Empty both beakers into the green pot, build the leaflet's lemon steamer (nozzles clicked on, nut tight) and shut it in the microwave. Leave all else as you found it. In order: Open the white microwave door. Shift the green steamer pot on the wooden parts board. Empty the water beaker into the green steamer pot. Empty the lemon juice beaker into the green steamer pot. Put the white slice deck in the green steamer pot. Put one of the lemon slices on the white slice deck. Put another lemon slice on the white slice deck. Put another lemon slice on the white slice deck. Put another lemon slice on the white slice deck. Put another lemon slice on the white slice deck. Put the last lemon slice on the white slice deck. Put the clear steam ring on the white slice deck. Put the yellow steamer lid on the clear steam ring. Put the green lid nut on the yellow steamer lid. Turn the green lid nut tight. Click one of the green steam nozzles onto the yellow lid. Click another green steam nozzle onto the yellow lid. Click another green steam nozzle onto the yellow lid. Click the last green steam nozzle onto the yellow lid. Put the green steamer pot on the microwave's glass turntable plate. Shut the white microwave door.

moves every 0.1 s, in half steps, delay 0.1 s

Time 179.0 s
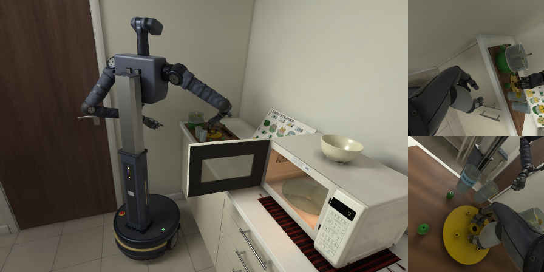C525 R530672634500600500406500466023t515526625i524564626m506564626r490540566l479539559e538598575 L427666638591518464478447418010t515470624i515436625m506456574r490460566l478461559e322621583

Rt501512497i500498499m500496498r500500499l500500499
Rt501520495i499495498m500492497r500500497l500500497
Rt502521494i499492497m499491496l501500497
R500494500i499491497m499490496r500500497
R498486501t502520494r500500497l501501497
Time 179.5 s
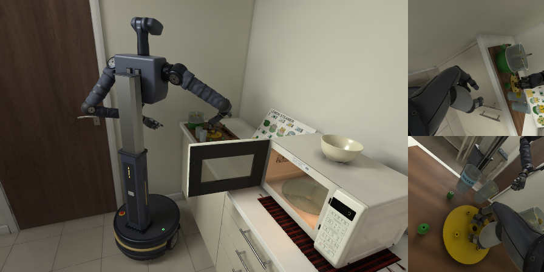C525 R531672634500600500406500466020t515529624i524564625m506564625r491540563l479539557e538598575 L427666639591518464478447418010t515470624i515436625m506456574r490460566l478461559e322621583

R496466502i498490497
R494444506m500490496r500500497e515472494
R490424510t502521493r499500497l500500498
R483410516l500500498
R479402520r500501498
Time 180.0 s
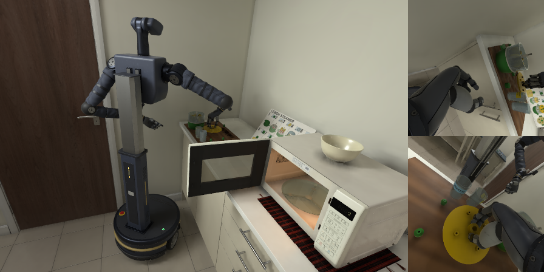C525 R529658636501600500406501466019t515529624i523564625m506563625r490540559l479540553e541593573 L427666638591518464478447418010t515470624i515436625m506456574r490460566l478461559e322621583

R479400520
R476408527i499489497r500501499l500501499
R466422534
R452446546r499501499
R439474560
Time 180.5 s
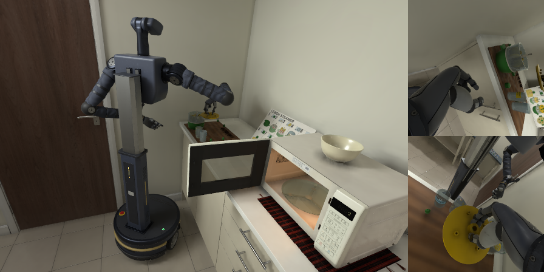C525 R521634643501600500406501466019t515530624i524564625m506563625r490541557l479541552e543588577 L427666638591518464478447418010t515470624i515436625m506456574r490460566l478461559e322621583

R431492571r500501499l500501499
R427498575e475526581
R426500573e479506579
R430500569r500502499e477502576
R443500555
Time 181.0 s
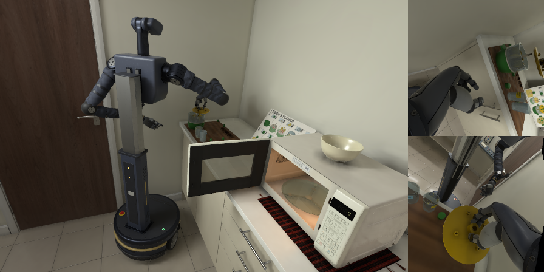C525 R503633663501600500406500466019t515530624i524564625m506563625r490542556l478542551e538594597 L427666639591518464478447418010t515470624i515436625m506456574r490460566l478461559e322621583

R461500537
R479498520
hold
hold
hold
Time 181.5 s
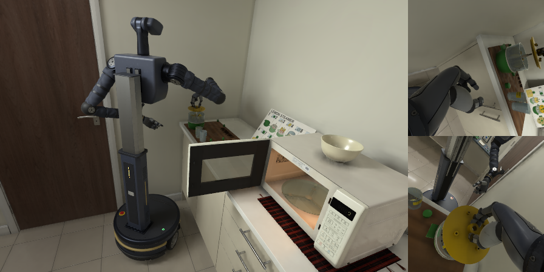C525 R495633670500600500406500466019t515530624i524564625m506563625r490543556l478542551e533596607 L427666639591518464478447418010t515470624i515436625m506456574r490460566l478461559e322621583

hold
Re507488501
Re516470500
Re522456502
Re522450502
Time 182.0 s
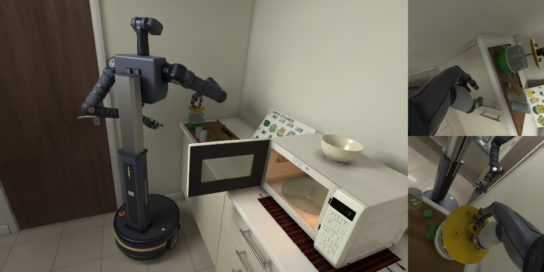C525 R495633670500600500406500466019t515530624i524564625m506563625r490543556l478542551e535593607 L427666639591518464478447418010t515470624i515436625m506456574r490460566l478461559e322621583

Re520450503
Re516452505
Re514456504
Re511452508
Re509452509
